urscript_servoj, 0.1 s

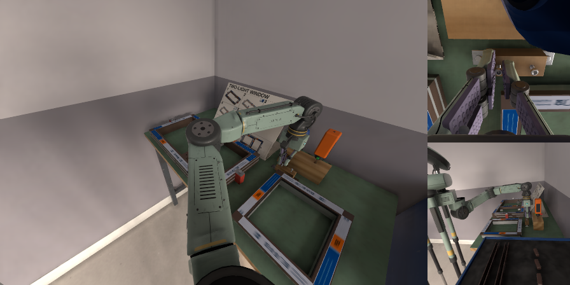R joints -34 103 85 88 -103 -95 -26, 766 -114 58, 0 0 -100, -50 -87 0, 8. Torso joints 614. Base. Camera 238 29 507, 75 27 -61, 33 -94 0
servoj([-0.5852, 1.7961, 1.4880, 1.5429, -1.7965, -1.6556, -0.4574])
rq_move(238)
set_torso([0.614])
set_base([0.000, 0.000, 0.0000])

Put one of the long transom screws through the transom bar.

servoj([-0.5838, 1.8036, 1.4787, 1.5366, -1.8031, -1.6662, -0.4554])
rq_move(255)
